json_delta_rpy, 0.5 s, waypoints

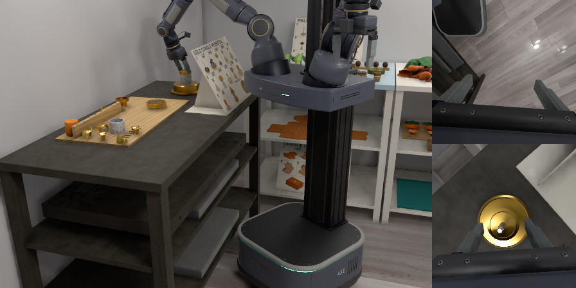R 153 -648 115, -38 3 -92, 7 100 1, 73. L 311 439 329, 0 0 -100, 9 100 0, 110. Base. Camera 1411 1241 581, -57 -74 -35, -79 61 -3

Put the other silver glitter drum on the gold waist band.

{"right": {"position": {"x": 67.9, "y": 43.3, "z": 50.0}, "rotation": {"roll": -1.1, "pitch": -5.4, "yaw": -0.8}}, "left": {"position": {"x": 0.1, "y": 1.0, "z": -0.4}, "rotation": {"roll": -0.1, "pitch": 0.0, "yaw": 0.0}}, "base": {"forward": 0.1, "left": 0.1, "turn_left": 0.1}}
